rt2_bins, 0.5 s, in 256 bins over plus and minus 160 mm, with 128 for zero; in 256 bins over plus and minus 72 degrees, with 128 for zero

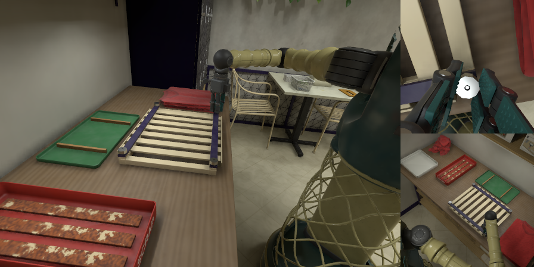R 224 -671 64, 0 0 -100, -98 -22 0, 23. Base. Camera 971 -38 457, -62 -61 -49, -73 68 8

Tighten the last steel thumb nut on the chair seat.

0 129 128 129 128 128 128 164 128 128 128
